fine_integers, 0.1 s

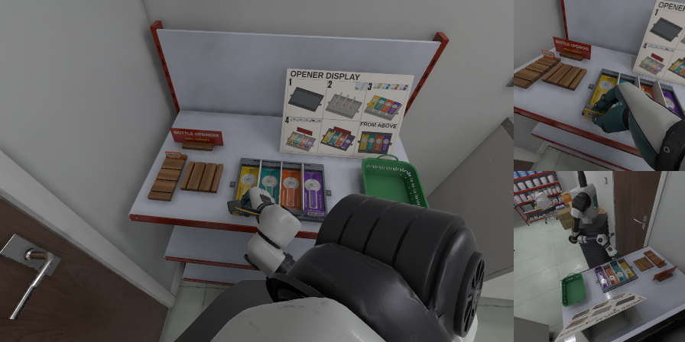R 321 -289 914, 42 25 -87, 58 -81 5, 0, tips 15 40 124, 24 53 126, 6 53 125, -10 42 56, -22 42 51. Base. Head -46 51. Camera 41 -58 1543, 43 -45 -78, -72 -69 0
32110,-28925,91356,-27924,-9183,-7516,0,1511,3954,12423,2364,5261,12558,592,5286,12536,-986,4247,5568,-2204,4210,5059,0,0,0,-8092,8911

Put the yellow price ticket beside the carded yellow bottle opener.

32542,-29360,91430,-28042,-9209,-7136,0,1699,5286,11932,2219,4542,12329,540,4688,12219,-996,4265,5557,-2168,4212,5047,-8,-9,0,-8089,8910
